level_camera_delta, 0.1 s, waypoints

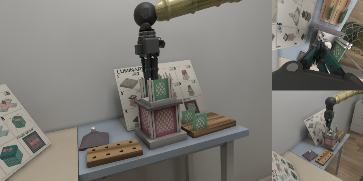R 47 103 722, 0 100 0, 36 0 -93, 1. Camera 335, -2 20 98, 99 10 0

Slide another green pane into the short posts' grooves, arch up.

R500500500500500500515
